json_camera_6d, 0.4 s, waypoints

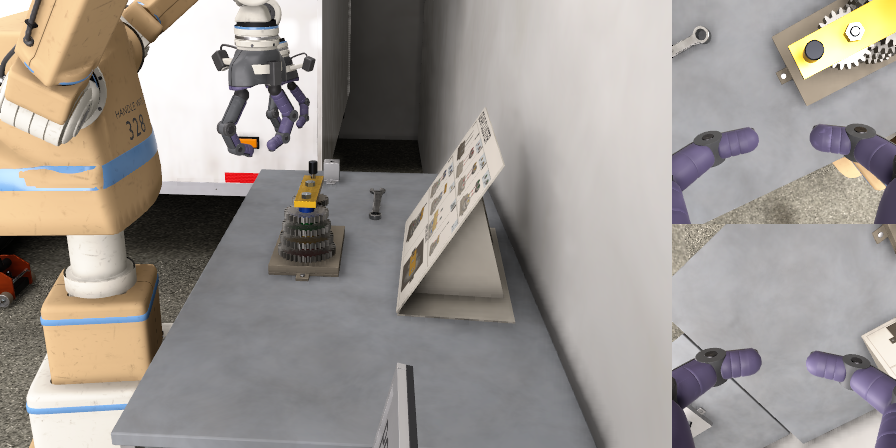R -107 -99 1006, -1 93 36, 68 -26 68, 28, tips 0 -23 130, 0 22 131. L -85 -191 1454, 23 94 23, -49 32 -81, 33, tips 0 25 130, 0 -24 131. Base. Camera 562, 1 -93 -36
{"right": {"position": [-0.107, -0.099, 1.006], "rotation": [-0.729, -0.253, 0.636, 0.684, -0.260, 0.681], "gripper": 0.028, "thumb": [0.000, -0.023, 0.130], "index": [0.000, 0.022, 0.131]}, "left": {"position": [-0.085, -0.191, 1.454], "rotation": [0.840, -0.076, -0.538, -0.489, 0.323, -0.810], "gripper": 0.033, "thumb": [0.000, 0.025, 0.130], "index": [0.000, -0.024, 0.131]}, "base": [0.000, 0.000, 0.000]}

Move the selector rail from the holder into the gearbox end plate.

{"right": {"position": [-0.107, -0.100, 1.007], "rotation": [-0.736, -0.250, 0.630, 0.677, -0.257, 0.689], "gripper": 0.029, "thumb": [0.000, -0.023, 0.130], "index": [0.000, 0.022, 0.131]}, "left": {"position": [-0.136, -0.237, 1.509], "rotation": [0.846, -0.068, -0.530, -0.486, 0.313, -0.816], "gripper": 0.034, "thumb": [0.000, 0.025, 0.130], "index": [0.000, -0.024, 0.131]}, "base": [0.000, 0.000, 0.000]}
